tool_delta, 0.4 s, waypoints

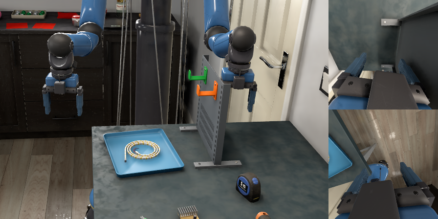R -298 650 1305, 0 100 0, -100 0 1, 94. L 251 592 1272, 0 100 0, -100 0 1, 94. Camera 749, 2 43 90, 100 -5 0

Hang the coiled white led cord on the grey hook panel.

R508448506500500478483 L500500500
